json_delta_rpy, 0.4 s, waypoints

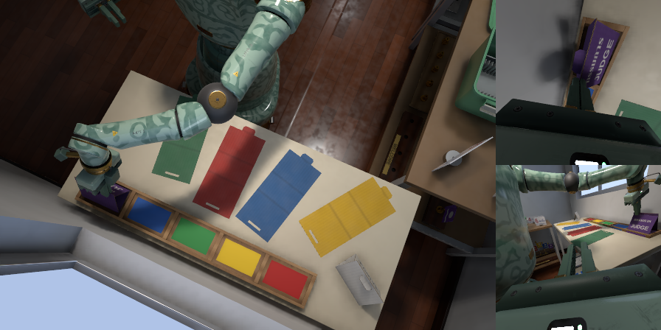R 306 -192 132, 26 97 0, 96 -26 10, 12. L 723 85 111, 40 8 -91, -90 -15 -41, 0. Base. Camera 645 481 1062, -19 -12 -97, -55 83 0

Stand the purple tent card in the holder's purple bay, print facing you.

{"left": {"position": {"x": 2.7, "y": 0.1, "z": -3.9}, "rotation": {"roll": 0.0, "pitch": -0.1, "yaw": -0.1}}}
